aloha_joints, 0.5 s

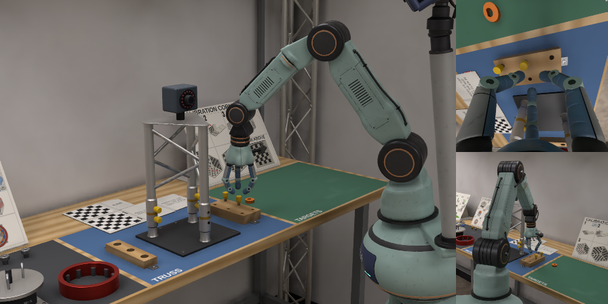R joints 26 21 107 -2 40 -117, 415 -234 95, 3 -11 -99, -5 99 -11, 29, tips 0 -22 147, 19 11 147, -19 11 146. Torso joints 270. Base. Camera 487 1641 698, -2 -97 -25, -100 2 -1
[0.458, 0.372, 1.867, -0.035, 0.704, -2.046, 0.20, 0.000, -0.022, 0.147, 0.019, 0.011, 0.147, -0.019, 0.011, 0.146, 0.270, 0.000, 0.000, 0.000]

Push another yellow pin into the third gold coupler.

[0.549, 0.452, 1.744, 0.100, 0.831, -2.091, 0.20, 0.000, -0.022, 0.146, 0.019, 0.011, 0.147, -0.019, 0.011, 0.146, 0.271, 0.000, 0.000, 0.000]
